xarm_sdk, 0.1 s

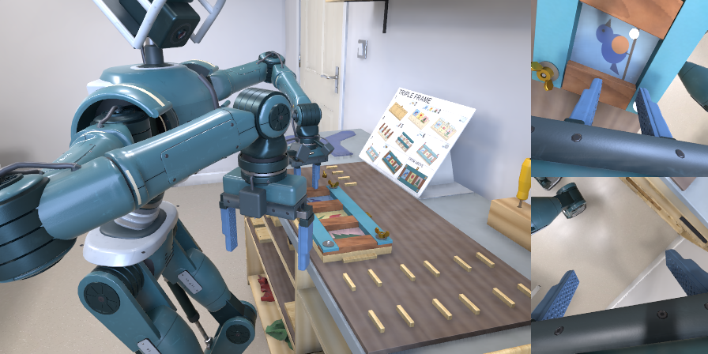R 300 -331 194, 0 0 -100, 94 -34 0, 110. L 349 231 66, 0 1 -100, -88 -47 -1, 44. Base. Camera 368 -844 515, -12 92 -36, 99 12 -2
right.set_servo_cartesian([299.8, -330.8, 193.9, -179.9, -0.2, 69.9])
right.set_gripper_position(850)
left.set_servo_cartesian([349.0, 231.0, 66.2, -179.6, 0.6, -62.2])
left.set_gripper_position(339)
base.move(0.0, 0.0, 0.0)

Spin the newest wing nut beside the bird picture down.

right.set_servo_cartesian([299.5, -330.6, 194.1, -179.9, -0.2, 69.9])
left.set_servo_cartesian([334.6, 222.9, 66.2, -179.6, 0.4, -62.1])
left.set_gripper_position(341)
base.move(-0.1, -0.1, 0.0)
